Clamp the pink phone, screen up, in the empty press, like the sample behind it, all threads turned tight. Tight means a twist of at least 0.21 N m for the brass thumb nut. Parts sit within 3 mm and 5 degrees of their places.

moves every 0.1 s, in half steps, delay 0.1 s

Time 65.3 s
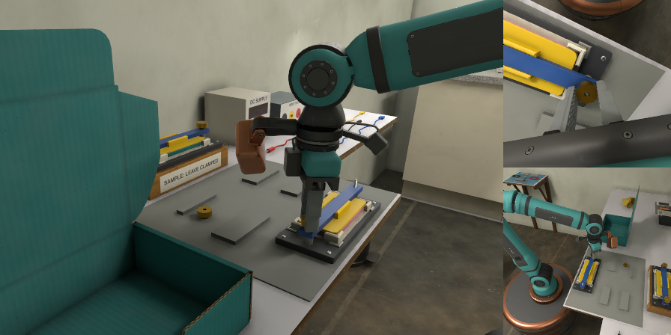C521 R524579394500600500485500401027

R504498499500632500500
R504498499500632500500
R504498499500630500500
R504498499500630500500
R504498499498630501500
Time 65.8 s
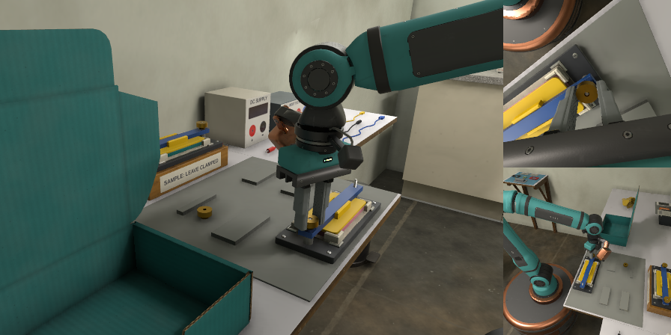C521 R524579394500600501408500462027

R504498499498632501500
R504498499498632501500
R504498499499632498500
R504498499499630498500
R503498497498630501500
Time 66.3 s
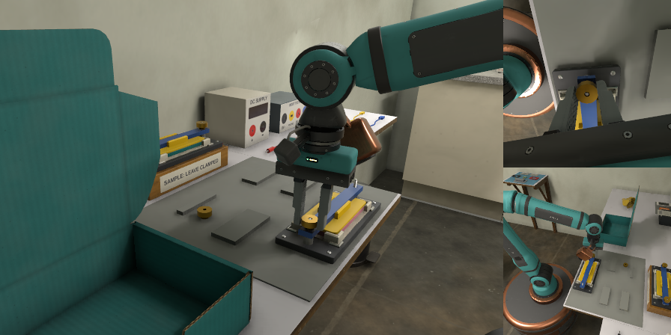C521 R524579394500600501420499560027

R501498497498630501500
R502498499498630501500
R502496499497624499500
R502496499497586499500
hold
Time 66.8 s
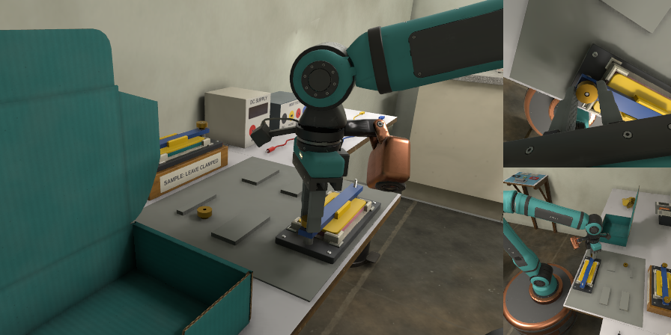C521 R524579394500600500502500600027

hold
hold
hold
R502496499500500500510
hold
hold
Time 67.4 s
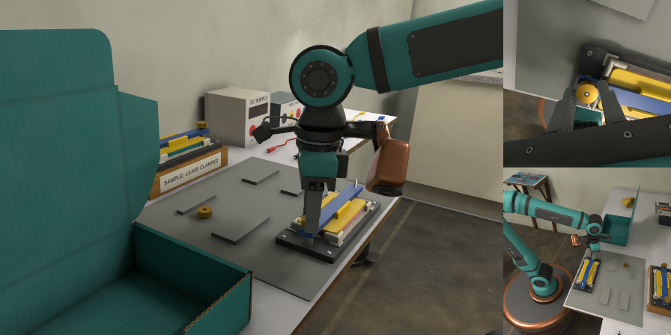C521 R524579393500600500506500600037

hold
R502500499500476500500
R502500499501432502500
R502498499501394502500
R502498499500376500500
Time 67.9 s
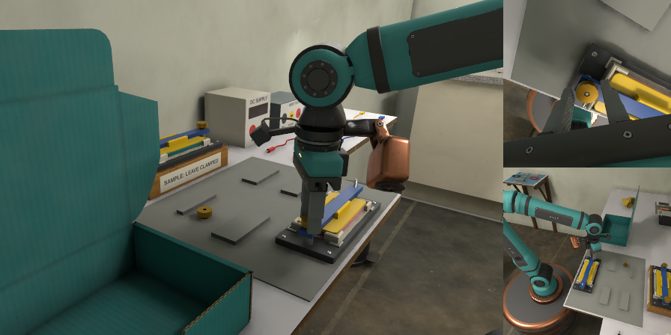C521 R524579394500600500472500596037

R502498499500372500500
R502498499500370500500
R502498499500370500500
R502498499500370500500
R502498499501372502500
